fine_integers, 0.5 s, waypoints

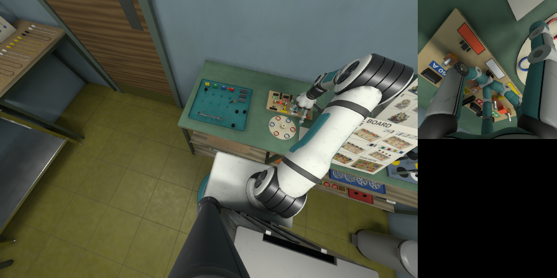R 647 -203 35, 4 -2 -100, 3 100 -2, 9, tips 0 -12 133, 101 -33 138, 8 10 133, -8 10 133, -102 -33 138. Base. Camera -3 201 818, 35 10 -93, 28 -96 0
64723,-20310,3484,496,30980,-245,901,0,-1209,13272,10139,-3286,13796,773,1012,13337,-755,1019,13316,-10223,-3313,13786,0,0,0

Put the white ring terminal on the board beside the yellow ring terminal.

64724,-20347,2859,496,30978,-248,0,0,-973,13129,10147,-3287,13788,651,807,13142,-656,709,13102,-10216,-3291,13798,1,1,-1
